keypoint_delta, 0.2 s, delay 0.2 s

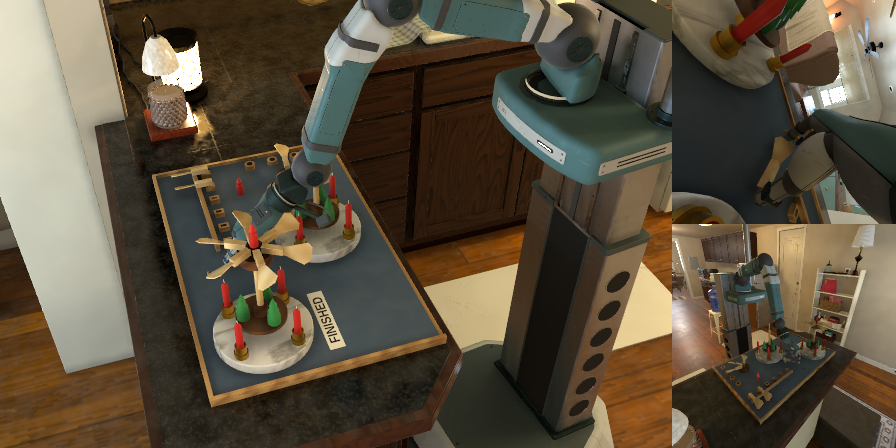R -196 1052 1163, -28 91 29, -78 -4 -62, 55, tips 15 -1 125, 15 93 126, 6 45 63. Base. Camera 2008, -1 65 76, 100 1 0

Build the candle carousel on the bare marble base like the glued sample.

R516506489462491498492489509t500514501i501487501m500500500 B500500500
